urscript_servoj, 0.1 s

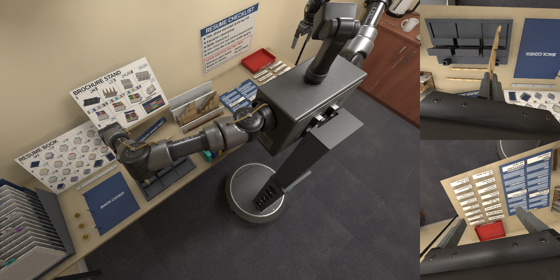R joints -31 125 24 116 -66 22 137, 424 -469 431, 0 0 -100, 0 100 0, 110. L joints 93 81 -113 76 -68 6 77, 386 688 239, 4 -1 -100, 15 99 0, 4. Torso joints 921. Base. Camera -186 563 1184, 42 -25 -87, -55 -83 -3
servoj([-0.5423, 2.1854, 0.4234, 2.0164, -1.1517, 0.3759, 2.3912]) # right
rq_move(0) # right
servoj([1.6208, 1.4077, -1.9700, 1.3211, -1.1953, 0.1052, 1.3524]) # left
rq_move(245) # left
set_torso([0.921])
set_base([0.000, 0.000, 0.0000])

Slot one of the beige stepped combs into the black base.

servoj([-0.5593, 2.1810, 0.4220, 2.0182, -1.1408, 0.3597, 2.3936]) # right
servoj([1.5698, 1.4170, -1.9661, 1.1564, -1.1607, 0.1631, 1.3447]) # left
rq_move(255) # left
set_torso([0.928])
set_base([0.000, 0.000, -0.0004])
